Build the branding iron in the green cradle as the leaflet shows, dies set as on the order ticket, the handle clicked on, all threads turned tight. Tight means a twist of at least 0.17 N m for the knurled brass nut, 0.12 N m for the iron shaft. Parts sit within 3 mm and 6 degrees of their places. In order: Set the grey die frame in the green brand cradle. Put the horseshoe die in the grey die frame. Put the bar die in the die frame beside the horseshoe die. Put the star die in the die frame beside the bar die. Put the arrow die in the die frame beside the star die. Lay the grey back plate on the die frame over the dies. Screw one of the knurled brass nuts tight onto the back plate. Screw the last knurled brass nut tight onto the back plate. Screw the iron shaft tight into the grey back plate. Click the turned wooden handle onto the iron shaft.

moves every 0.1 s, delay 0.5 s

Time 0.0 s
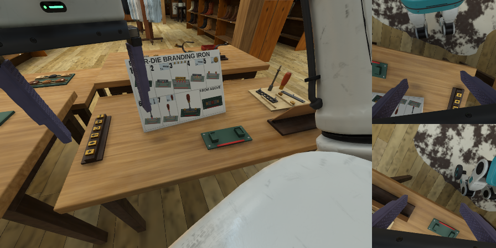C543 R608531299500600500418500442128e535478306 L466542295500600500418500442128e419488238 E464543

hold
B500500498
B500500493
B500500486
B500500479
B500500472
B500500466
R501500499 L501500500 B500500459
B500500453
B500500447
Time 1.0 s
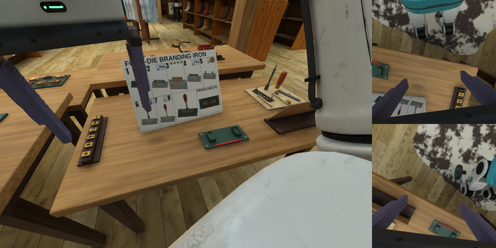C543 R608531299500600500418500442128e535478306 L466542295500600500418500442128e419488238 E464543

B500500442
B500500437
B500500433
B500500429
B500500425
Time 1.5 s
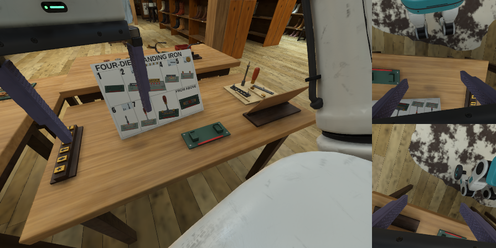C543 R608531299500600500418500442128e533478306 L466542295500600500418500442128e419488236 E464543

L501500501 B500500422
R501500499 B500500420
L500500500 B500500418
B500500417
B500500416
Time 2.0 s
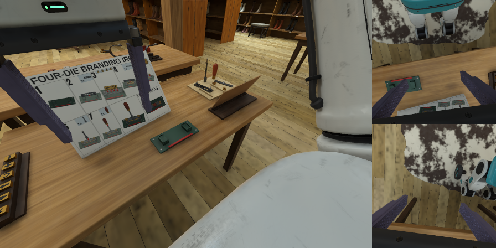C543 R608531299500600500418500442128e535478306 L466542295500600500418500442128e419488238 E464543

B500500416
B500500417
B500500418
B500500419
B500500421
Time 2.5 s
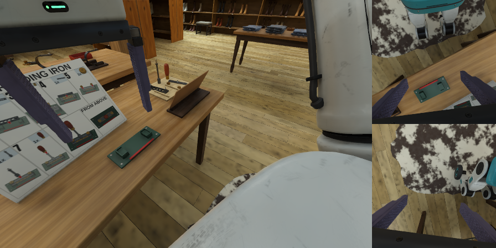C543 R609531299500600500418500442128e532478306 L466542295500600500418500442128e419488235 E464543

B500500424
B500500428
B500500432
B500500436
R499500501 B500500440
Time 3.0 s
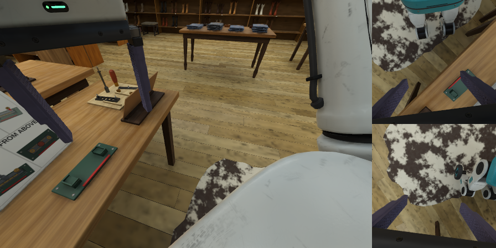C543 R609531299500600500418500442128e533478306 L466542295500600500418500442128e419488235 E464543

B500500446
B500500452
B500500458
B500500463
B500500470
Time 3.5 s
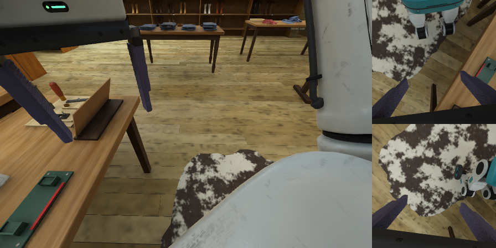C543 R609531299500600500418500442128e533478306 L466542295500600500418500442128e419488236 E464543

L499500499 B500500477
B500500484
R499500501 L499500500 B500500491
B502500497
B508500500
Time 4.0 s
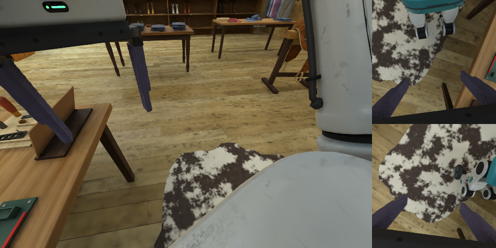C543 R608531299500600500418500442128e534478306 L466542295500600500418500442128e419488237 E464543

B519500500
B530500500
B540500500
B549500500
B557500500
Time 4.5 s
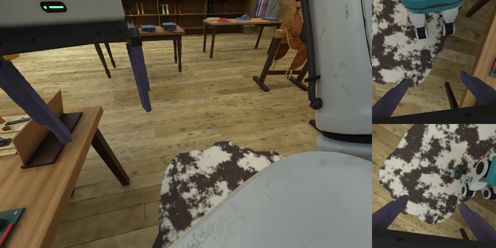C543 R608531300500600500418500442128e535478306 L466541295500600500418500442128e419488238 E464543

B562500500
B565500500
B566500500
B565500500
B563500500
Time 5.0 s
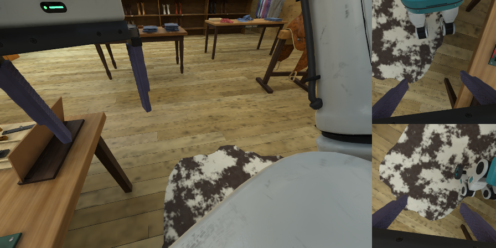C543 R608531300500600500418500442128e535478306 L466541295500600500418500442128e419488238 E464543

B559500500
B553500500
B545500500
B535500500
B525500500
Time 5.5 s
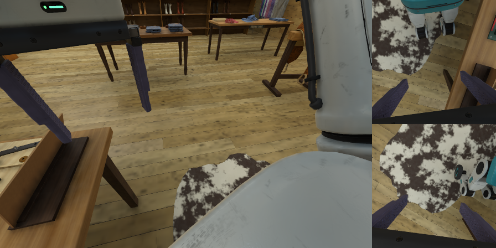C543 R608531300500600500418500442128e537478303 L466542295500600500418500442128e421488235 E464543

B514500500
B505500501
B500500506
B499500514
B500500523
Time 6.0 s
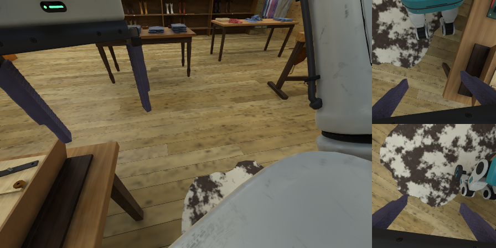C543 R608531299500600500418500442128e536478304 L466542295500600500418500442128e420488236 E464543

L499500500 B501500531
B501500539
R499500500 B500500546
B500500553
B500500560
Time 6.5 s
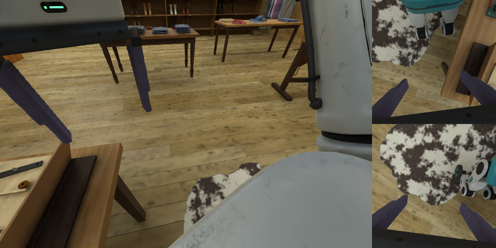C543 R608531300500600500418500442128e535478306 L466542295500600500418500442128e419488239 E464543

R499500501 L499500500 B500500565
B500500570
B500500574
B500500578
B500500580
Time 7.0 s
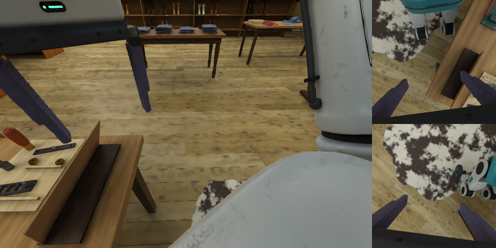C543 R608531300500600500418500442128e537478305 L466541295500600500418500442128e419488240 E464543

B500500581
B500500582
L500500499 B500500582
B500500581
B500500579
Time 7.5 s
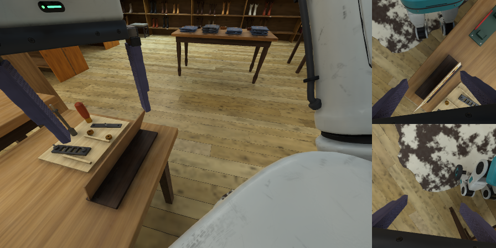C543 R608531300500600500418500442128e537478305 L465542295500600500418500442128e420488240 E464543

B500500576
B500500572
B500500568
B500500563
B500500557
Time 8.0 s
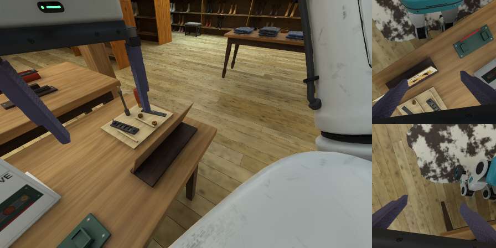C543 R608531300500600500418500442128e537478305 L465542295500600500418500442128e419488240 E464543

B500500550
R501500500 L501500501 B500500543
B500500536
B500500528
B500500519
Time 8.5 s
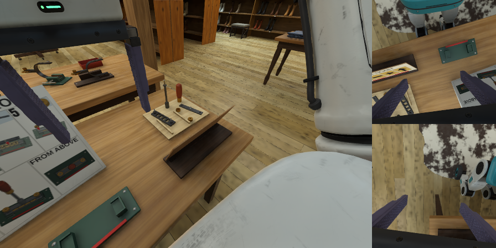C543 R608531300500600500418500442128e536478306 L465542295500600500418500442128e419488239 E464543

R501500499 B500500511
L501500500
hold
hold
hold
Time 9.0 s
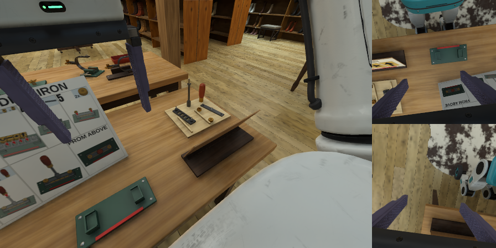C543 R608531300500600500418500442128e535478306 L466542295500600500418500442128e419488238 E464543

hold
R500500497499501500500
R500499489495505500500
R499497478490512500500e502503504
R498494465485519500500e503503505
R496489454479525499500e505505508
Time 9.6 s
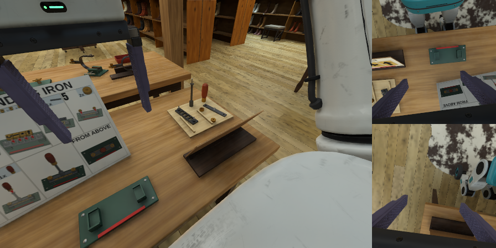C543 R608531300500600500418500442128e535478306 L466542295500600500418500442128e419488238 E464543

R492481446474530497500e507508511
R487472441470535494500e507510513
R482463440467538491500e508511514
R477454444465539488500e509512514
R471447452463538486500e509513513
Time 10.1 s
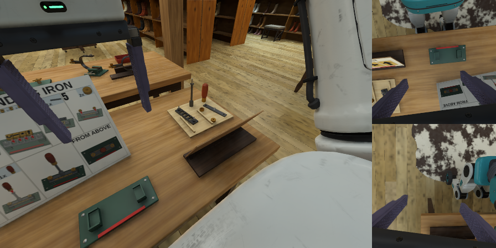C543 R608529288498598483408491462128e536479308 L466542295500600500418500442128e419488238 E464543

R467443463463537485500e509513512
R467442474464533484500e510512512
R468446483467528484500e508511511
R471454492471523486500e507509509
R476464498476518489500e506507506
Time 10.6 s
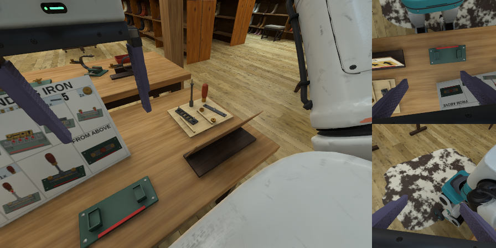C543 R598510257483575436405506532128e540484314 L466542295500600500418500442128e419488238 E464543

R484475501483512493500e505505504
R492486501491506497500e503503503
R497495500497502499500e502501501
R499499500499501500500
R500500500
